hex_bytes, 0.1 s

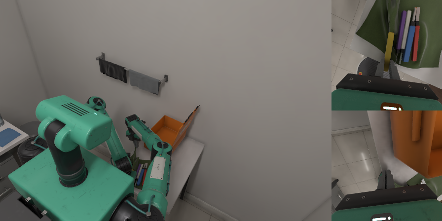R -97 1034 917, 16 98 -10, 86 -19 -47, 2. L -117 1023 635, 4 98 21, 97 1 -23, 15. Base. Camera 1063, 6 61 79, 99 -10 0

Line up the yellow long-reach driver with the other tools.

800800800800800800FFF7EF8077F77FD8057E9EAA800800800
